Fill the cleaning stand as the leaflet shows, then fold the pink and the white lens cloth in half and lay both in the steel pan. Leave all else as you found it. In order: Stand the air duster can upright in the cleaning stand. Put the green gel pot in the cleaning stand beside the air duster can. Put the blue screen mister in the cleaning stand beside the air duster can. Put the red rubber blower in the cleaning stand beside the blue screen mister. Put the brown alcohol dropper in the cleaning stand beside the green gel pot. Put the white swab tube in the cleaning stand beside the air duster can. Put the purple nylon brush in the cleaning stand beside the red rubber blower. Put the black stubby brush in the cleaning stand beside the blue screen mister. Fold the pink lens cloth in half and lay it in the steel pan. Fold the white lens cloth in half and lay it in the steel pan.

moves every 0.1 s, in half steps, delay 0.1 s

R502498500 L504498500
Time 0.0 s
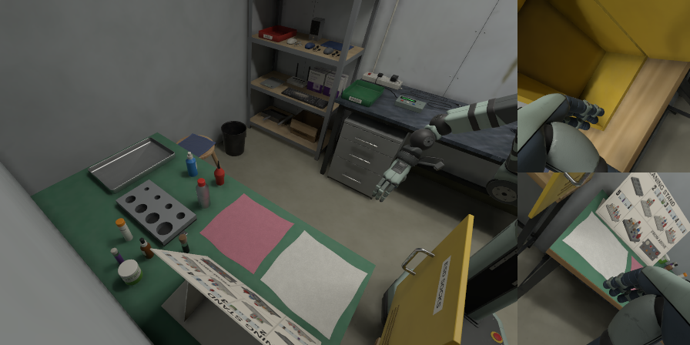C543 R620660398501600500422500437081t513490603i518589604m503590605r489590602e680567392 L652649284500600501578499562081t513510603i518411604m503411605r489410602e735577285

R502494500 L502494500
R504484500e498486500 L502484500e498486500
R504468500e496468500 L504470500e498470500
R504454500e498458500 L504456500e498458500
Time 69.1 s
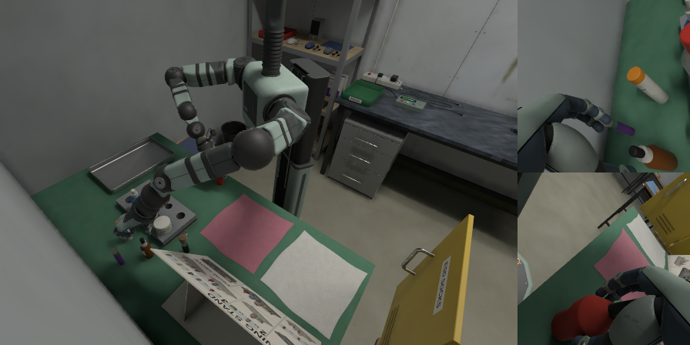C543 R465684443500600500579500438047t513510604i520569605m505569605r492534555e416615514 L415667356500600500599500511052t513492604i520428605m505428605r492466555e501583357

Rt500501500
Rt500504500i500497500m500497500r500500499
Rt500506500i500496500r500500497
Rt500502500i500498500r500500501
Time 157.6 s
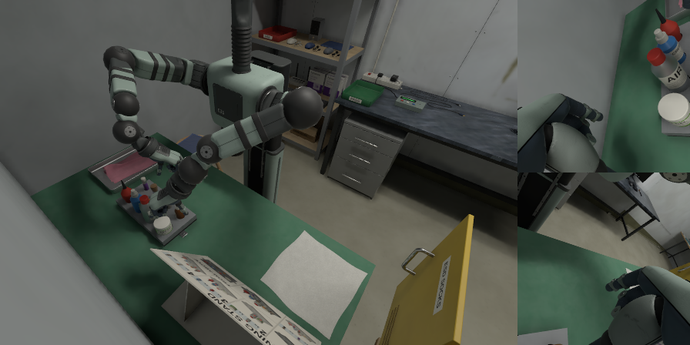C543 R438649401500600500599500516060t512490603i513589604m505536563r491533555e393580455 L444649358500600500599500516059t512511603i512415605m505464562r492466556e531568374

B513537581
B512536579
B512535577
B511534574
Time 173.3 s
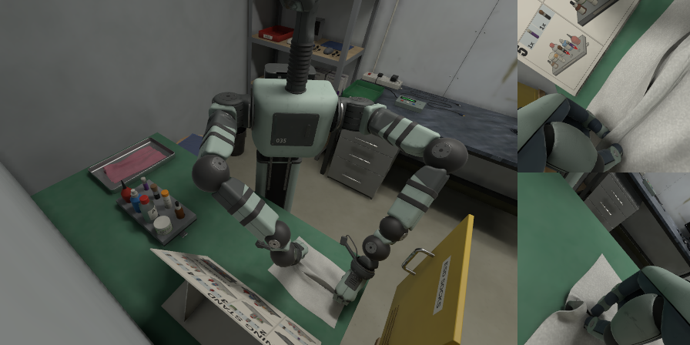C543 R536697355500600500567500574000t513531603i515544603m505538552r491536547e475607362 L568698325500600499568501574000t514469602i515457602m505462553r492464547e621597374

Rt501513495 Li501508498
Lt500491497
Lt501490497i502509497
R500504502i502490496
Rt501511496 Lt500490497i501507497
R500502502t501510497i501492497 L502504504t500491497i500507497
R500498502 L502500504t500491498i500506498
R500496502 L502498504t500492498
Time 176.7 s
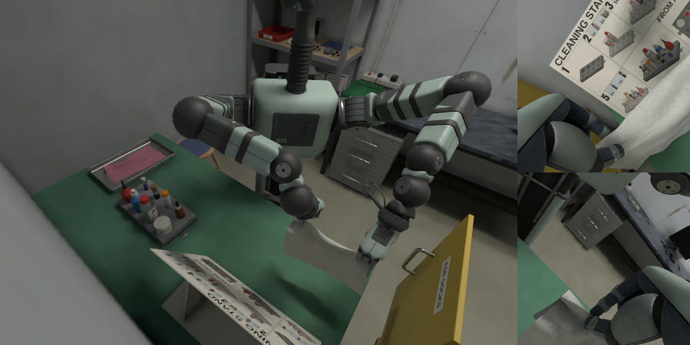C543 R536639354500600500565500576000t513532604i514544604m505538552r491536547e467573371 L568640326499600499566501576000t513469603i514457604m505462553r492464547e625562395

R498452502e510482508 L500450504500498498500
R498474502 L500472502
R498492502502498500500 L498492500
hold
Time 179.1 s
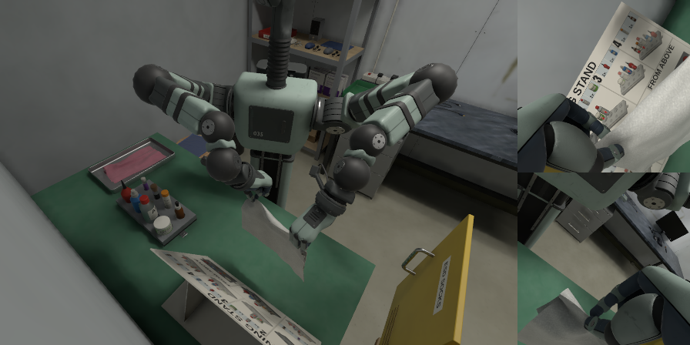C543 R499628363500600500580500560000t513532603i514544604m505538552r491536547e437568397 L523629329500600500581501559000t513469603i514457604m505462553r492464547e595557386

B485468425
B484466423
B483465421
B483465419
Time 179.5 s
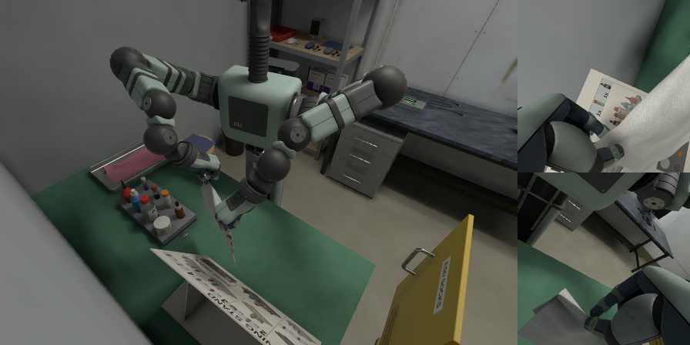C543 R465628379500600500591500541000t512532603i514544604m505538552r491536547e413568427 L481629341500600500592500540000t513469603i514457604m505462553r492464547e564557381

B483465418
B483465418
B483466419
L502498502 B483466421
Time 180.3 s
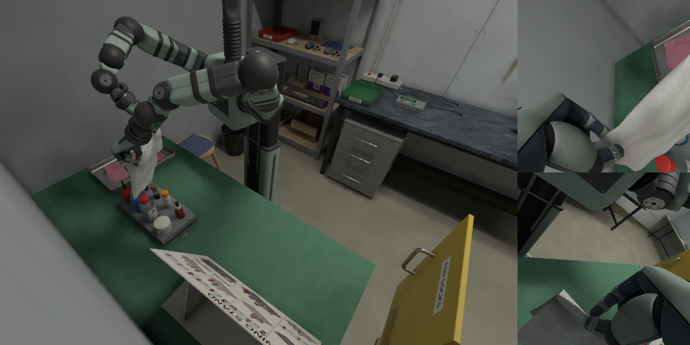C543 R411628438500600500600500494000t512532603i514544604m505538552r491536547e387568504 L407629396500600500600500493000t513469603i514457604m505462553r492464547e499557392

B489475443
B490478449
B491482457
B493485465
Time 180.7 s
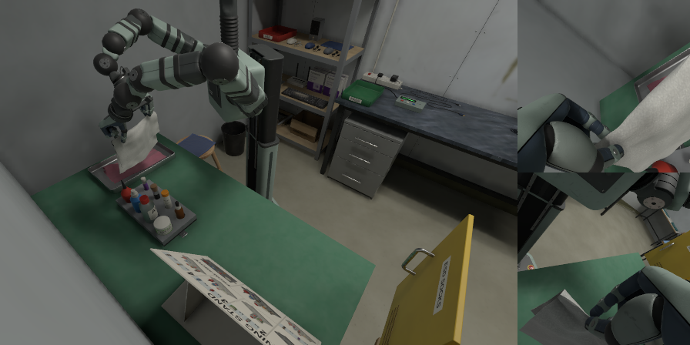C543 R399628464500600500597500476000t512532603i514544604m505538552r491536547e386568533 L387629424500600500597500475000t513469603i514457604m505462553r492464547e478557404

B495488473
B497491481
B498495489
hold
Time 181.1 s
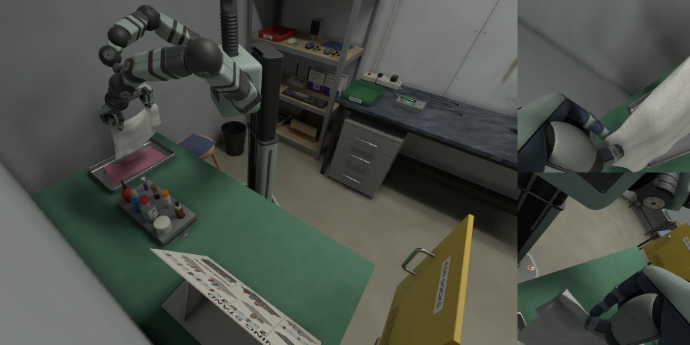C543 R395628478500600500595500468000t512532603i514544604m505538552r491536547e388568548 L380629439499600500594500467000t513469603i514457604m505462553r492464547e468557411

hold
hold
hold
hold
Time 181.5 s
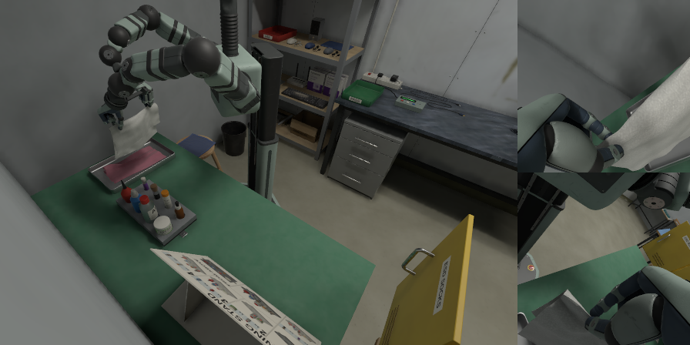C543 R395628479500600500595500467000t512532603i514544604m505538552r491536547e389568549 L380629440499600500594500466000t513469603i514457604m505462553r492464547e467557412

hold
hold
hold
hold
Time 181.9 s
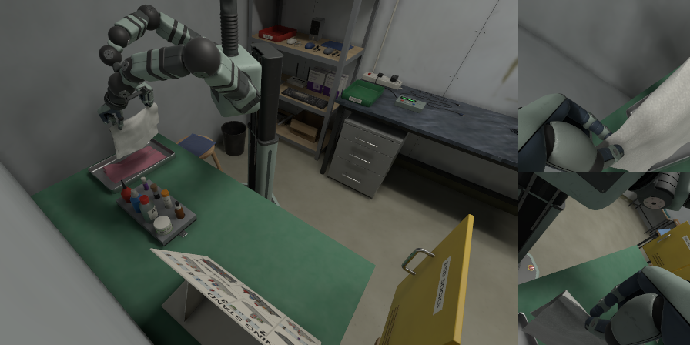C543 R394628479500600500595500467000t512532603i514544604m505538552r491536547e389568549 L380629440499600500594500466000t513469603i514457604m505462553r492464547e467557412

hold
hold
hold
hold
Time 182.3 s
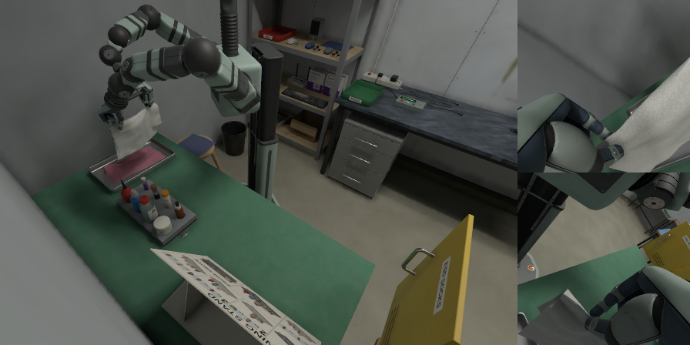C543 R395628479500600500595500467000t512532603i514544604m505538552r491536547e389568549 L380629440499600500594500466000t513469603i514457604m505462553r492464547e467557412

hold
hold
hold
hold
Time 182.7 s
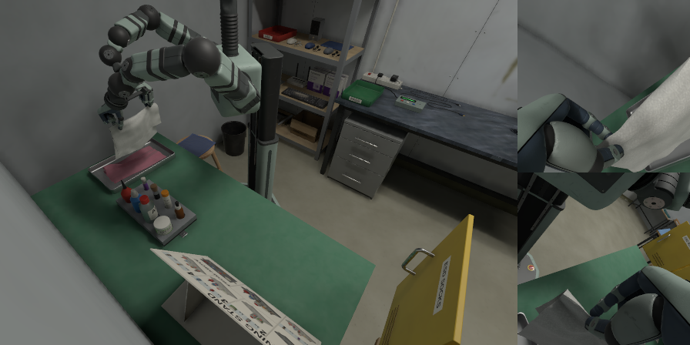C543 R395628479500600500595500467000t512532603i514544604m505538552r491536547e389568549 L380629440499600500594500466000t513469603i514457604m505462553r492464547e467557412

hold
hold
hold
hold
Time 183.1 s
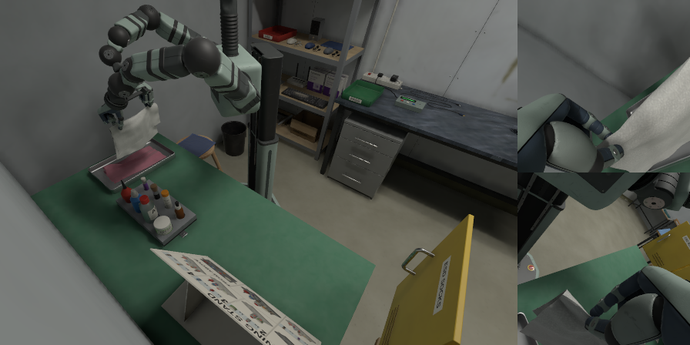C543 R395628479500600500595500467000t512532603i514544604m505538552r491536547e389568549 L380629440499600500594500466000t513469603i514457604m505462553r492464547e467557412

hold
hold
hold
hold
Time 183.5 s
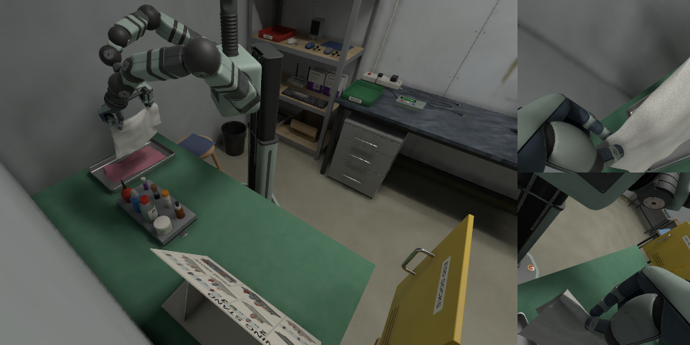C543 R395628479500600500595500467000t512532603i514544604m505538552r491536547e389568549 L380629440499600500594500466000t513469603i514457604m505462553r492464547e467557412

hold
hold
hold
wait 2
R502504500500506500500 L494504502500506500500
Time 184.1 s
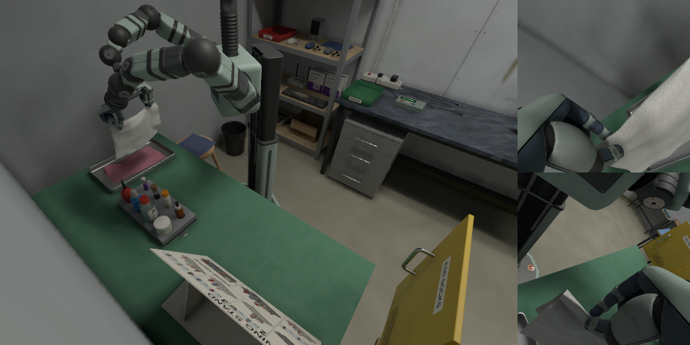C543 R395628479500600500595500467000t512532603i514544604m505538552r491536547e389568549 L380629440499600500594500466000t513469603i514457604m505462553r492464547e467557412

R502512496500512500500 L484512502500512500500
R500518492500518500500 L474520503500518500500
R498522490500522500500 L468522505500522500500
R500526490500524500500 L468524505500524500500
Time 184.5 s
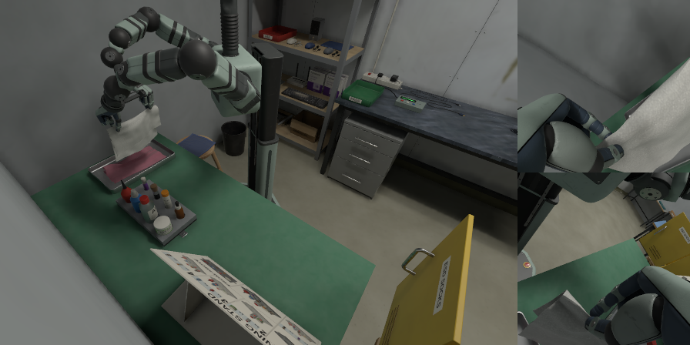C543 R395631478500600500592500460000t512532603i514544604m505538552r491536547e387570550 L376632440499600500591500459000t513469603i514457604m505462553r492464547e463559412

R502528490498524500500 L472526507500524500500
R504526490498524500500 L474526507500524500500
R504528490500522500500 L476528509500522502500
R498534492500516500500 L480536505500516502500
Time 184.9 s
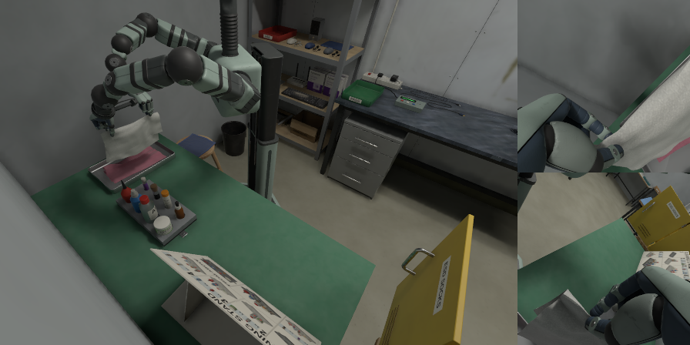C543 R394637475500600500583500444000t512532603i514543604m505538552r491536547e384576553 L369637441500600500582500443000t513469603i514457604m505462553r492464547e455564413

R494542496500510500500 L484542502500508500500
R494550500 L490548502500504500500
R496554502 L496552502
R498548502e490532492 L498548502
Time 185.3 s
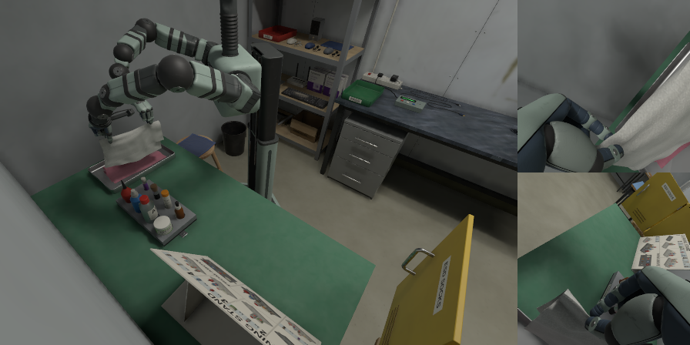C543 R393646473500600500577500437000t512532603i514543604m505538552r491536547e381581553 L365647442500600500577501436000t513469603i514457604m505462553r492464547e448570414

R500538502e492528494 L500538502
R502522504 L500522504
hold
R502498502
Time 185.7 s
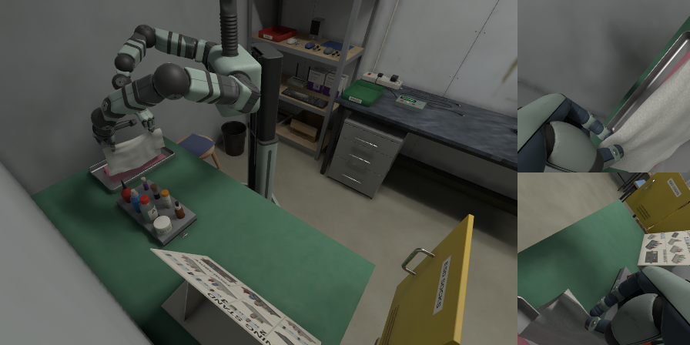C543 R392655474500600500578500437000t512532603i514543604m505538552r491536547e380586552 L364656442499600500577501436000t513469603i514457604m505462553r492464547e445574414

hold
hold
L502498500
L502498498
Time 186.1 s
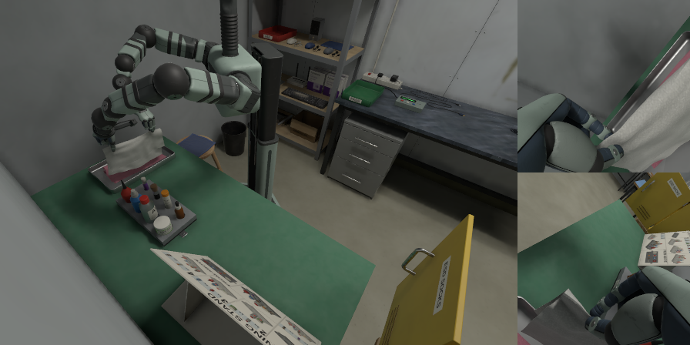C543 R392655474500600500578500437000t512532603i514543604m505538552r491536547e380586552 L364655442499600500577501436000t513469603i514457604m505462553r492464547e445574414

R500498500 L502498498
hold
hold
hold
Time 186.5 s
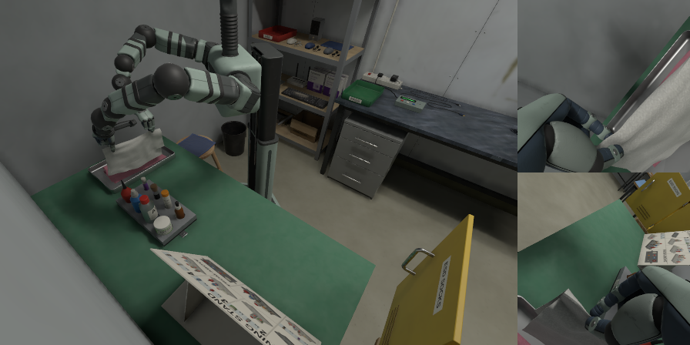C543 R392655473500600500578500437000t512532603i514543604m505538552r491536547e380586552 L364655441499600500577501436000t513469603i514457604m505462553r492464547e445574414

hold
hold
hold
R500508504 L498508504
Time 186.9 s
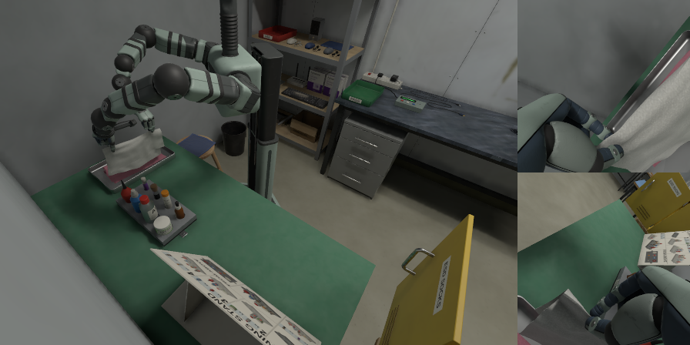C543 R392655473500600500578500437000t512532603i514543604m505538552r491536547e380586552 L364655441499600500577501436000t513469603i514457604m505462553r492464547e445574414

R496520508 L494520508
R490526512 L492526512
R488526514 L488524514
R486522516 L484522516
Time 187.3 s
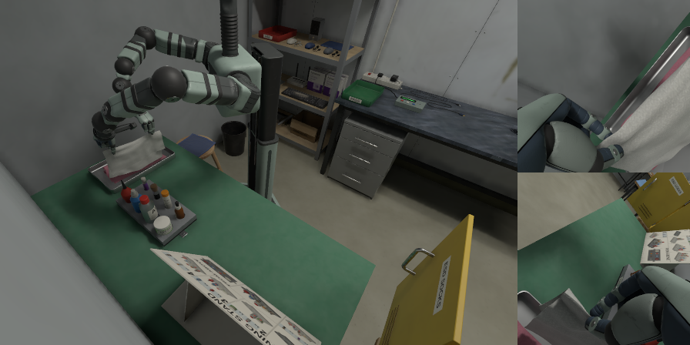C543 R390659475500600500578500437000t512532603i514543604m505538552r491536547e379588552 L363660443499600500577501436000t513469603i514457604m505462553r492464547e443576414

R484520518 L484518518
R484520516 L484518516
R486520514 L486520512
R492522508 L494524508
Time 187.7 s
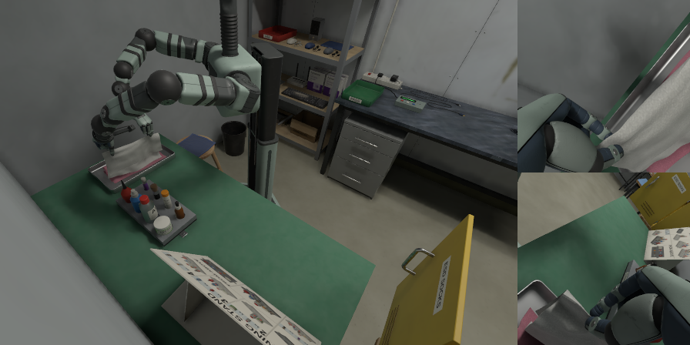C543 R387664478500600500578500437000t512532603i514543604m505538552r491536547e379590554 L359664446499600500577501436000t513469603i514457604m505462553r492464547e438580417

R500526502 L500526502
R504526500 L504526500
R504522500 L504522500
R502512500 L504512500
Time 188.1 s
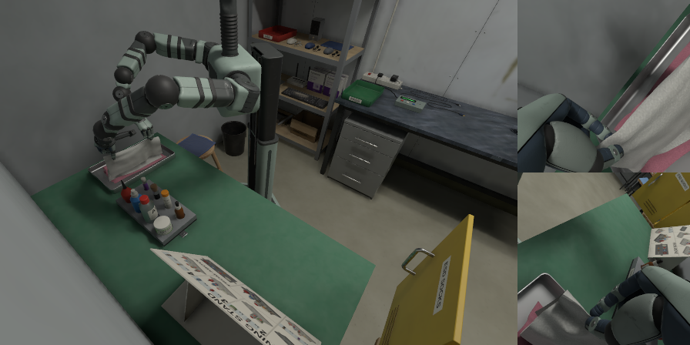C543 R386669478500600500578500437000t512532603i514543604m505538552r491536547e378593553 L358670446499600500577501436000t513469603i514457604m505462553r492464547e436584418

R502504502
hold
hold
hold
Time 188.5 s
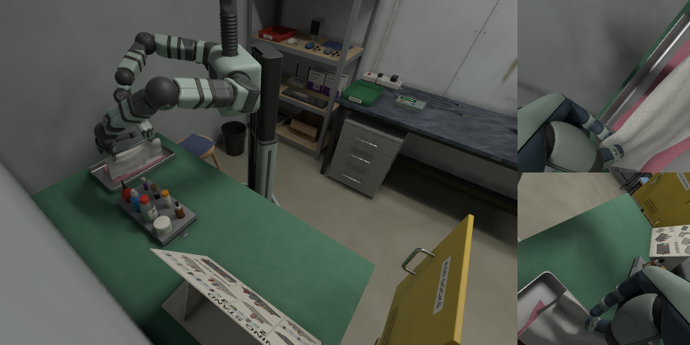C543 R386671478500600500578500437000t512532603i514543604m505538552r491536547e378594553 L358671446499600500577501436000t513469603i514457604m505462553r492464547e436585418

hold
hold
hold
hold
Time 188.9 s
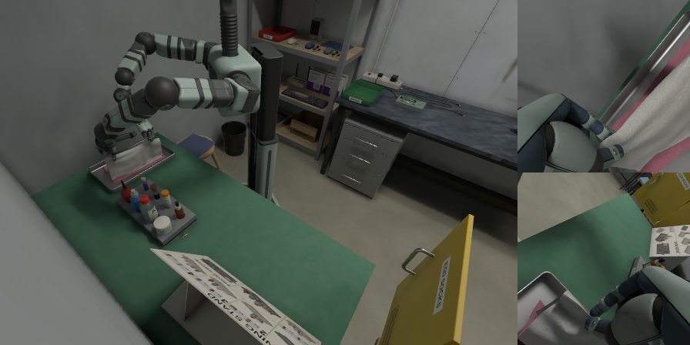C543 R386671478500600500578500437000t512532603i514543604m505538552r491536547e378594553 L358671446499600500577501436000t513469603i514457604m505462553r492464547e436585418

hold
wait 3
R494508506 L494510508498502500500
R486520514 L486520514
R479528519500502500500 L479528519
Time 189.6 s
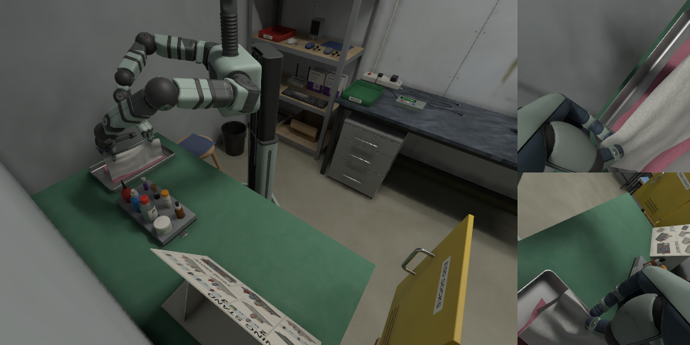C543 R385672479500600500578500437000t512532603i514543604m505538552r491536547e378594553 L357673447499600500576500436000t513469603i514457604m505462553r492464547e435585418

R477530521e496522506 L477528521
R475530521e496524504 L475530521
R475532521 L473532521
R475532521 L473532521
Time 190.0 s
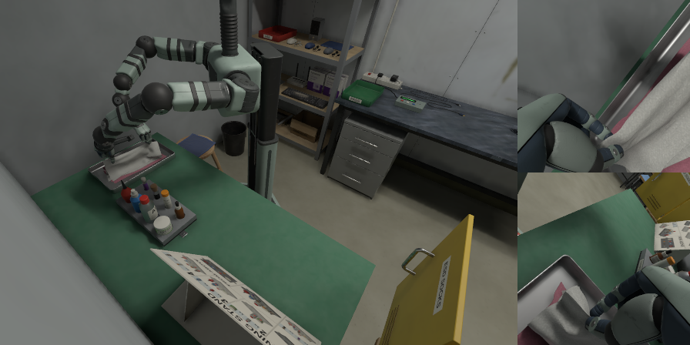C543 R379679483500600500577500436000t512532603i514543604m505538552r491536547e377598555 L352680452500600500576500435000t513469603i514457604m505462553r492464547e430592423

R473532523 L475532521
R473532523 L475532523
R473532523500500502500 L473532523
R475530521 L475530519
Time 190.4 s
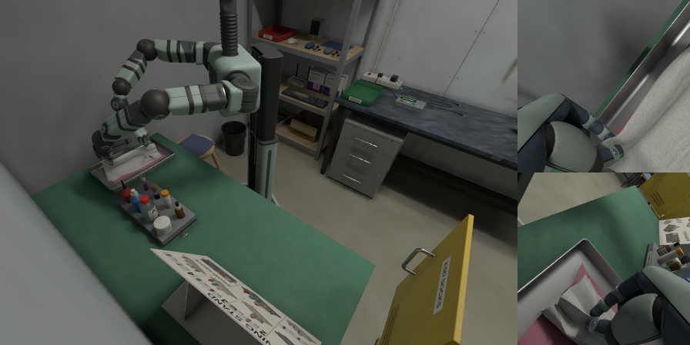C543 R373686488500600500577500436000t512532603i514543604m505538552r491536547e377602555 L345687457500600500576500435000t513469603i514457604m505462553r492464547e424600430

R477526519 L480528517
R482524515 L484524516
R486520512 L486518514i501506498
R494510508t501504499i500498499m500499502r500499502 L494508508t501497499i500501500m500500502r500501502
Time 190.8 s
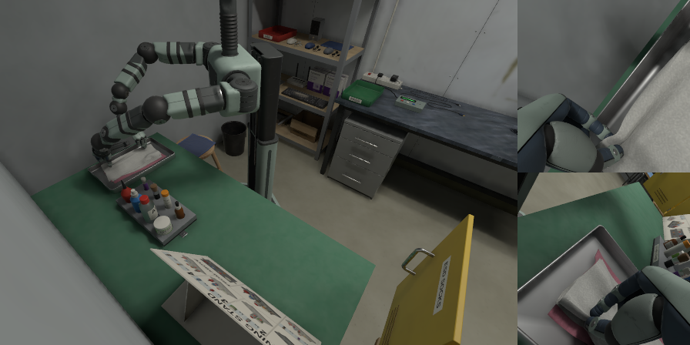C543 R368692492500600500577500436000t512532603i514543604m505538552r491536547e377605555 L340693460500600500576500436000t513469603i514457604m505462553r492464547e421609437

Rt501495500i499508501m500499503r500499504 L500502502t500505500i499491501m500501506r500502505
Rt501489501i499514501m500499508r500498508 Lt500510501i498485501m500500506r500501506
Rt501488501i499514501m500499505 Lt500511501i498486501m500500504r500501505
Rt500492501 Lt500510501m500500502r500501504
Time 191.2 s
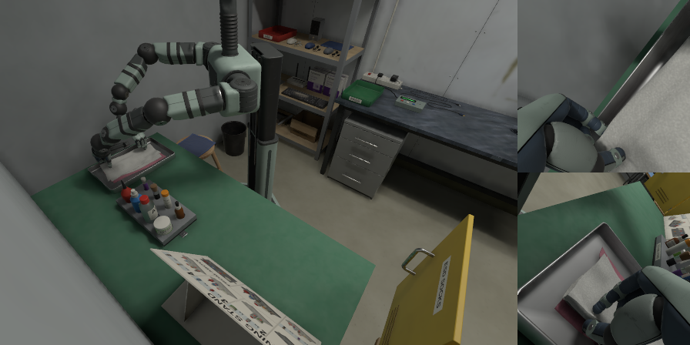C543 R367693493500600500577500436007t513526604i513553605m505537558r491534553e377605555 L339694461500600500576500436008t513475604i513447605m505463558r492466552e420612439

Rm500500502 Lt500504501m500500502
Li500499500r500500501
R502496500m500500502 L504494500t500499500m500500502
R502484500m500500502 L504482500
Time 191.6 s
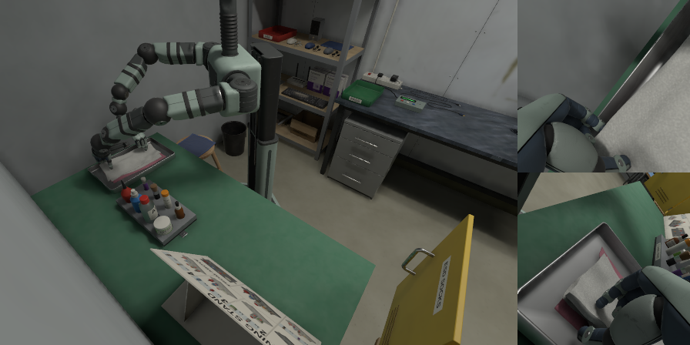C543 R367693493500600500577500436015t513520605i513559605m505536561r491534555e377605555 L339694461499600500576500436017t513481605i513441605m505463560r492466555e420612439

R504468500t500498500i500501500 L504468500t500501500i500499500
R504452500t500495500i500505500 L504452500t500505500i500495500m500500501
R504442500t500491500i500508500 L504440500t500508500i500492500
R502426500t500489500i500510500 L504426500t500510500i500490500
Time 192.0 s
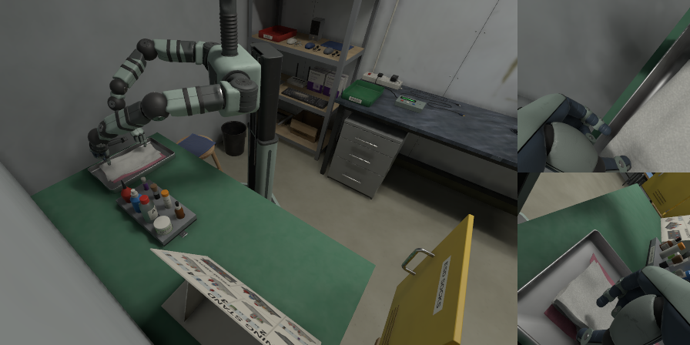C543 R367686493499600500577500436020t512517605i513562605m505536562r491534555e377601556 L339687461499600500576500436020t513483605i513438605m505463562r492466555e421606438

R502414500t500489500i500511500e506462508 L504412500t500511500i500489500
R502404500t500491500i500508500 L504402500t500509500i500491500
R504400500i500505500 L504400500t500506500e512448494
R504402500 L504404502
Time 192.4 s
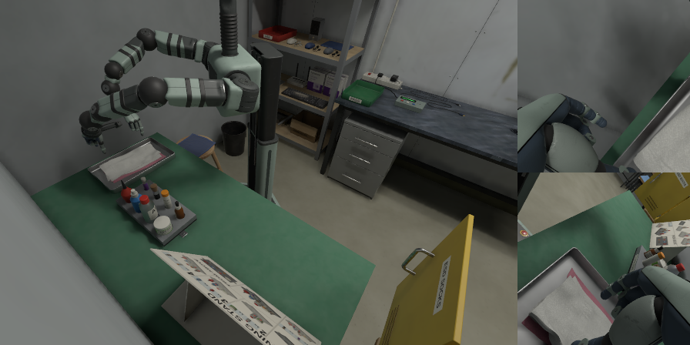C543 R367667493499600500577500436038t512505605i513574605m505536562r491534555e378592560 L339668461499600499576500436038t512495605i513426605m505463562r492466555e423593435

R504412500 L504412502
R502432500 L502432500
R502456500 L502454500
R502480500 L502478500
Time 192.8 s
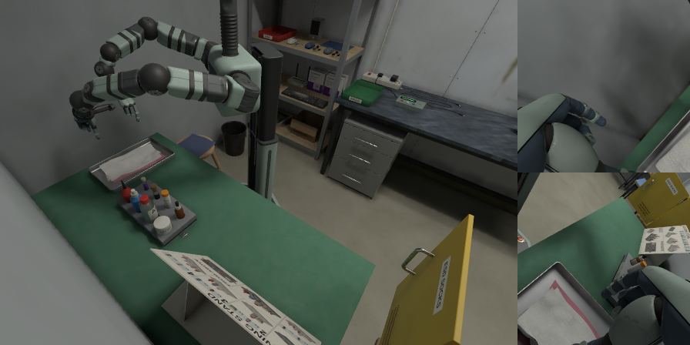C543 R368650493499600500577500436041t512503605i513575605m505536562r491534555e381581562 L340651461499600499576500435041t512497605i513425605m505463562r492466555e426582435

hold
hold
R504498500
R504498500
hold
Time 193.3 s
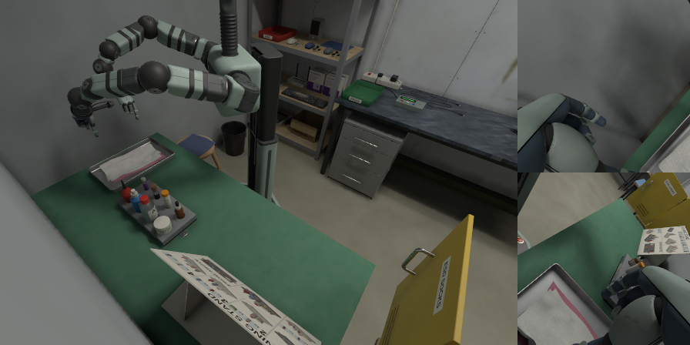C543 R367648493500600500577500436041t512503605i513575605m505536562r491534555e381580562 L339649461499600499576500435041t512497605i513425605m505463562r492466555e426581435

R504500500
L506498500
hold
R504498498
hold
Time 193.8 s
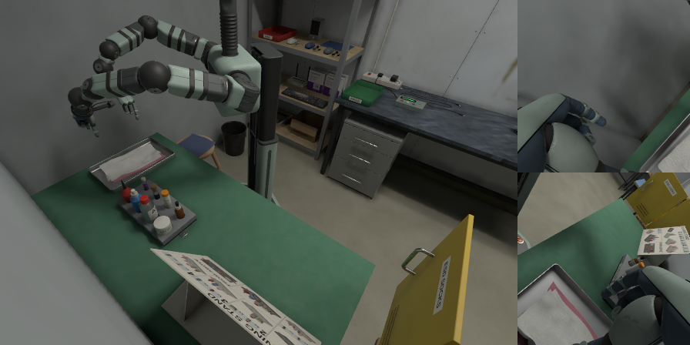C543 R368648493500600500577500436041t512503605i513575605m505536562r491534555e381580562 L340649461499600499576500435041t512497605i513425605m505463562r492466555e427581435

hold
hold
hold
hold
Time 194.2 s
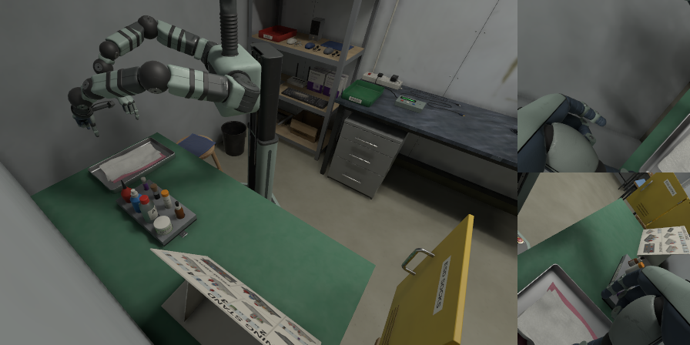C543 R368648492500600500577500436041t512503605i513575605m505536562r491534555e381580562 L340649461499600499576500435041t512497605i513425605m505463562r492466555e427581435

hold
hold
hold
hold
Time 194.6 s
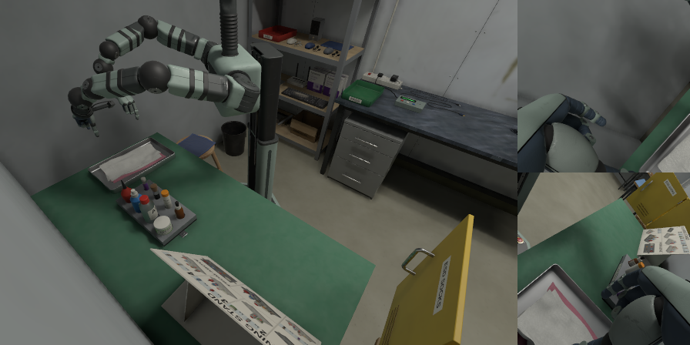C543 R368648492500600500577500436041t512503605i513575605m505536562r491534555e381580562 L340649461499600499576500435041t512497605i513425605m505463562r492466555e427581435

done
